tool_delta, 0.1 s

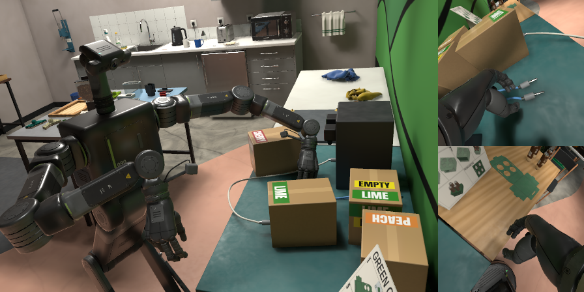R -172 602 751, 21 94 27, -8 30 -95, 32, tips 15 23 124, 24 71 125, 7 70 125, -10 40 66, -21 39 59. L 222 800 1298, -18 98 -1, 15 3 99, 32, tips 15 -23 125, 23 -71 126, 7 -70 126, -10 -40 67, -22 -39 59. Base. Camera 857, -5 42 91, 99 13 0

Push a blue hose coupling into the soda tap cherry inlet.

R500500500500500500499t500500500i500500500m500500500r500500500l500500500 L504500503500500500499t500499500i500501500m500501500r500500499l501500501 B500500500
